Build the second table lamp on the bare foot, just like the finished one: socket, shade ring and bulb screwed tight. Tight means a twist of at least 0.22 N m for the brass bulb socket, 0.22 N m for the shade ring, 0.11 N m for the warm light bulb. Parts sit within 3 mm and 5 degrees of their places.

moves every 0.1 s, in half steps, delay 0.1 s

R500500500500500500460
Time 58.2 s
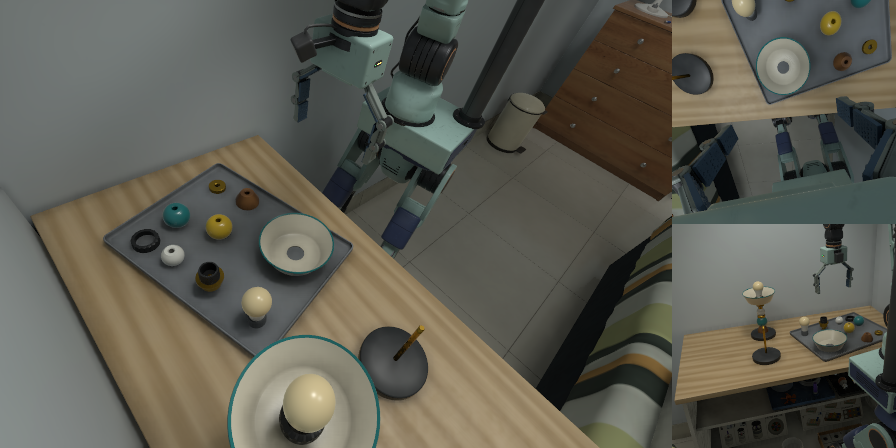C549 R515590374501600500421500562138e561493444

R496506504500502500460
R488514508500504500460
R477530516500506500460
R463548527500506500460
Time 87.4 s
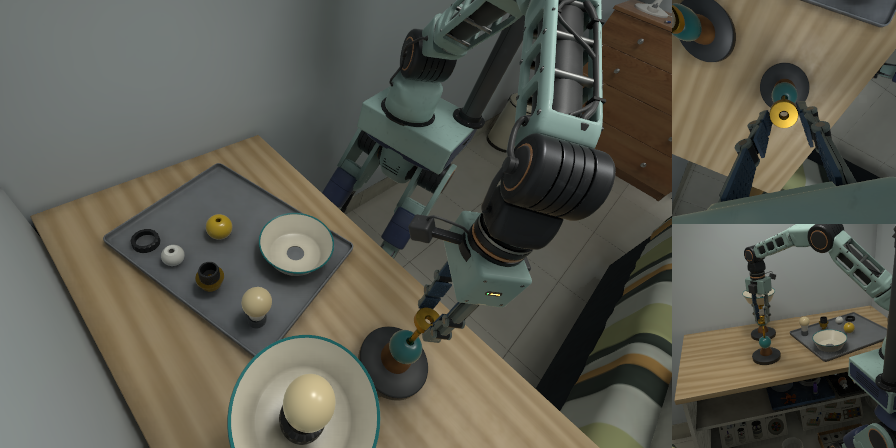C549 R557615308500600500504500600041e574521391

R499524499
R499522499
R500530500
R500540500
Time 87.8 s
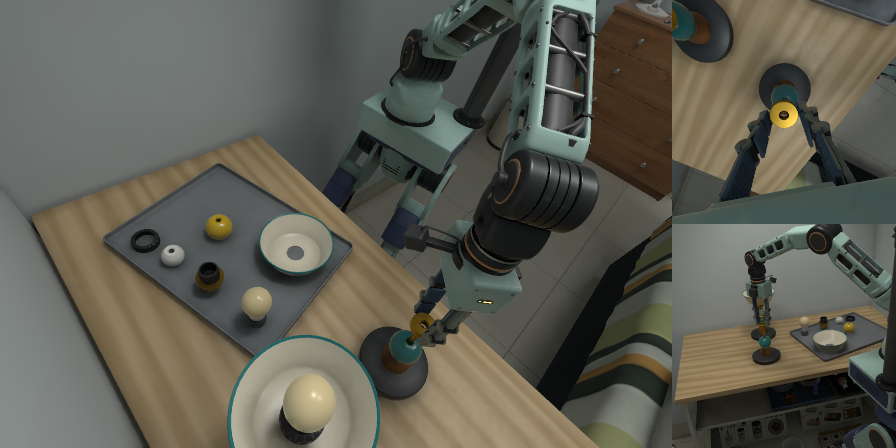C549 R557620308500600500504500600041e574523390

R500550500
R499556501
R500544500
R501526501500500500517
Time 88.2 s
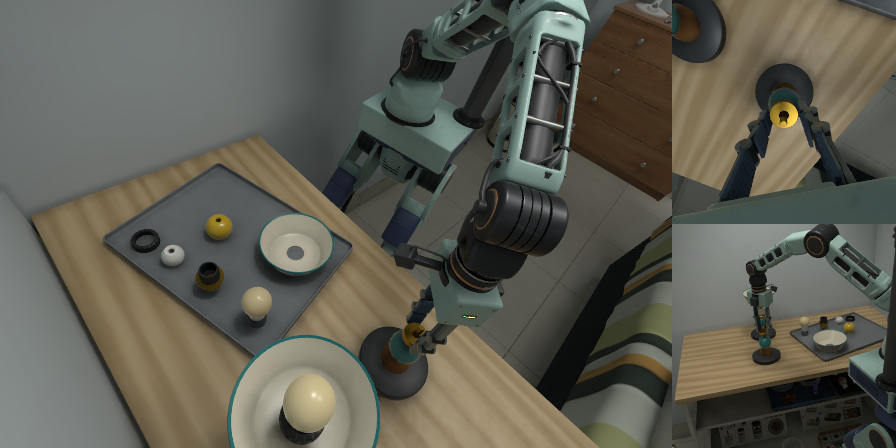C549 R557631308500600500504500600041e574526387

R501510501
hold
hold
hold
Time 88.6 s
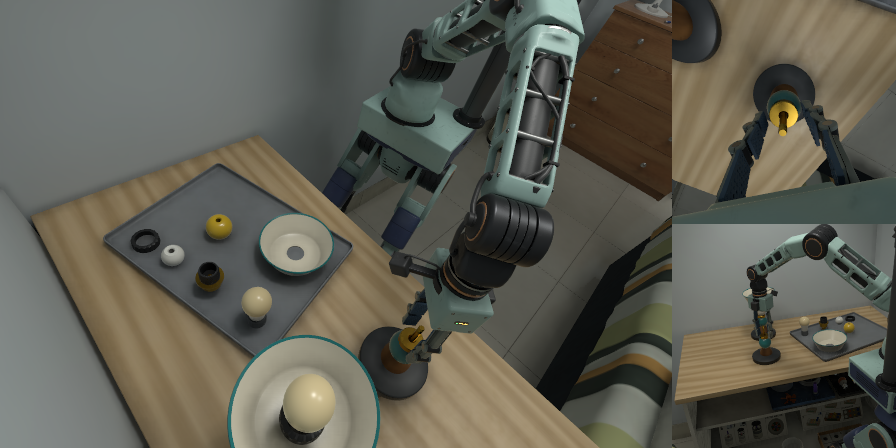C549 R557634308500600500504500600058e574527386

hold
R500488500
R500470500
R497442500
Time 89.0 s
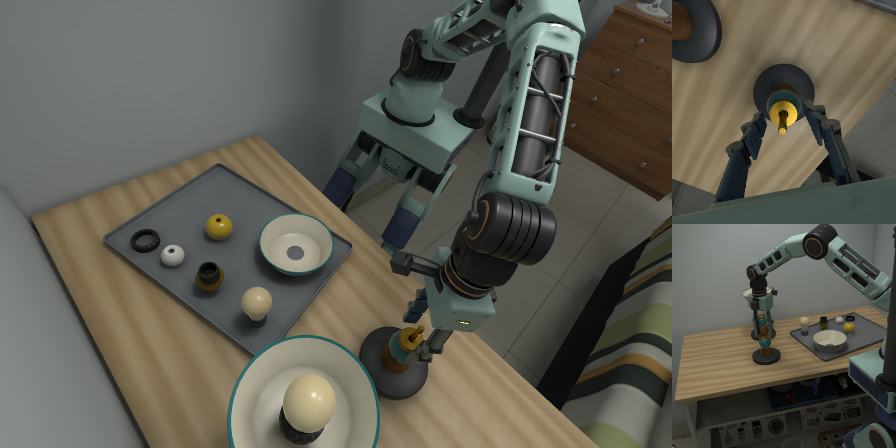C549 R557633308500600500504500600059e574527386

R490424504
R463420516500498500500
R433430528500498500504
R407468539
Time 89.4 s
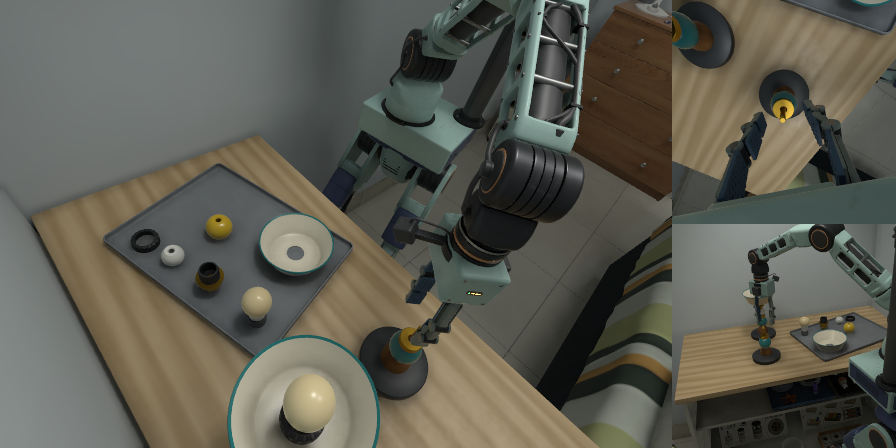C549 R551617310499600499503501600059e572521391

R394506546
R390526547501498499500
R389528546
R390530547
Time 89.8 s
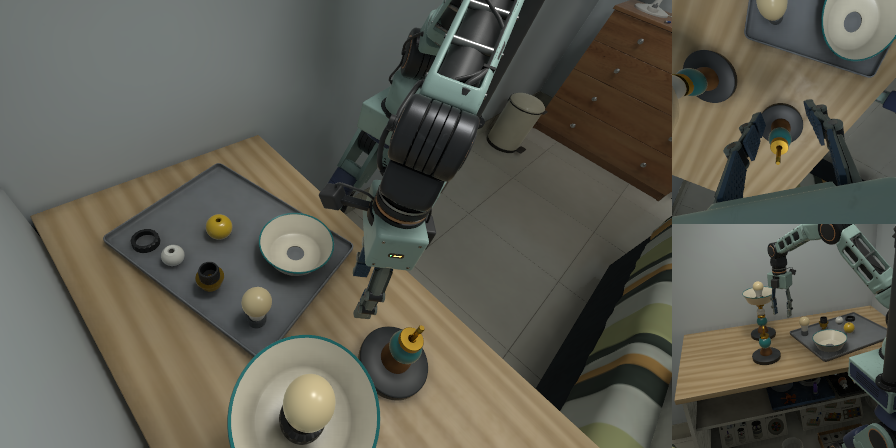C549 R528617320500600499502501600063e563517396

R390532547501498501500
R390532547
R390530547
R391530546e451520497
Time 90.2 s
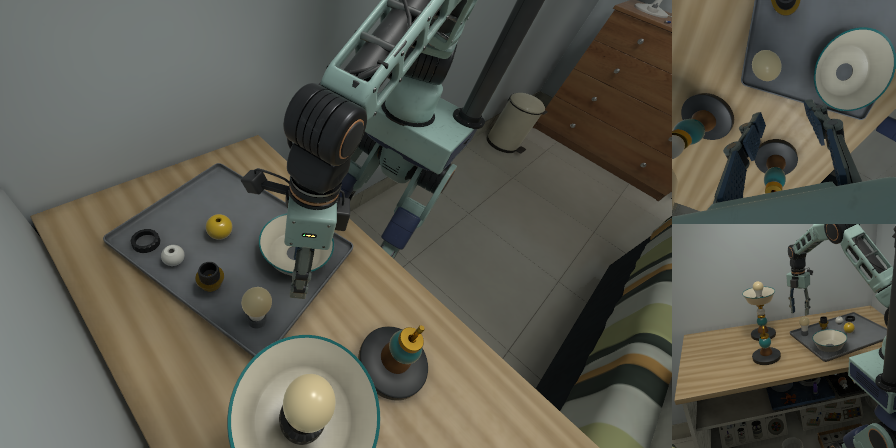C549 R507624328501600500501500600063e551519396

R391528546
R391530546501498501500
R390530547
R390530547
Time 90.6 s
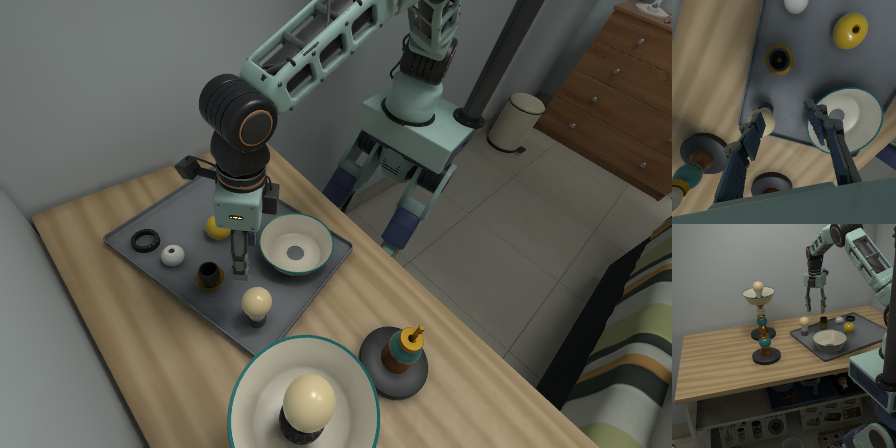C549 R479631339501600501500499600063e538525396

R391530546
R391532546499498501500
R396534544
R409540538
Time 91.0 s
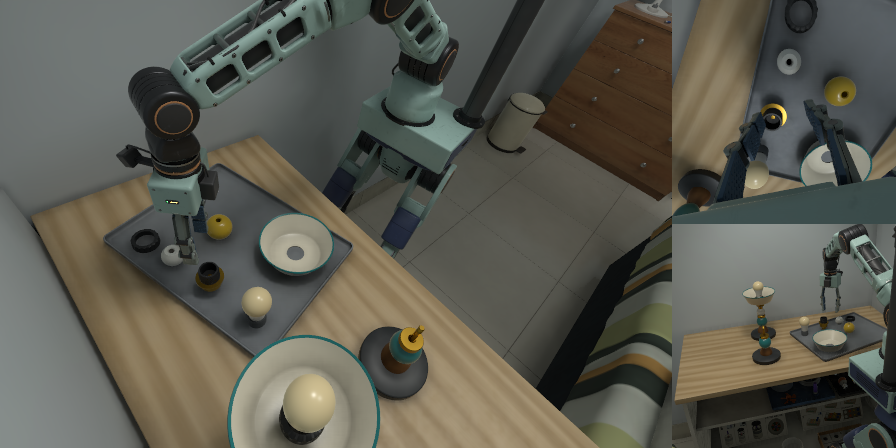C549 R455638349501600500500500600063e523535397

R429544529
R459538517
R483528505
R496514498
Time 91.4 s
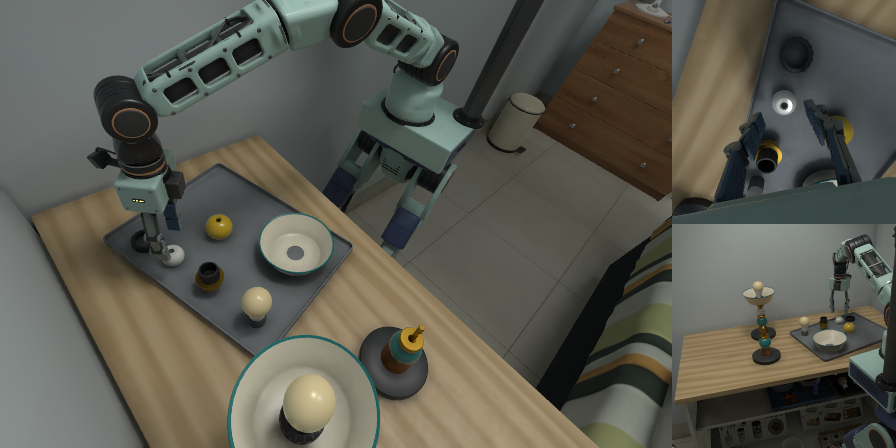C549 R442647354501600500500500600063e511546399

R500504500
hold
R500500500
R500502500
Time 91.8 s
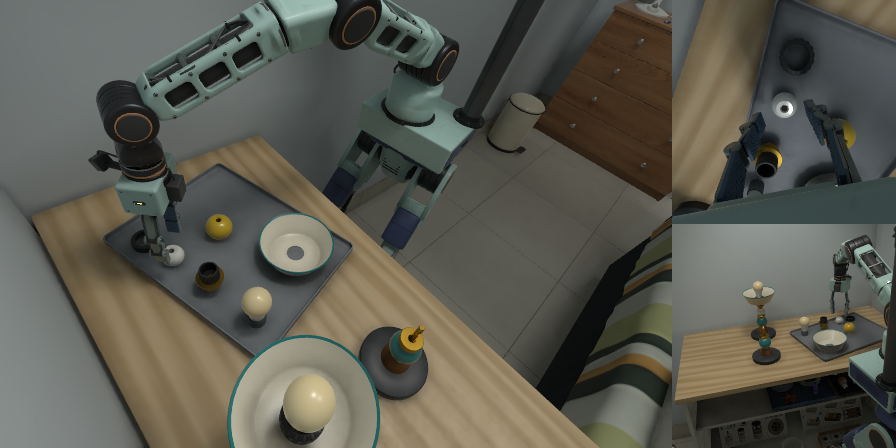C549 R442648354500600500500500600063e511547399

R500512500
R501524501
R501540501
R500550500
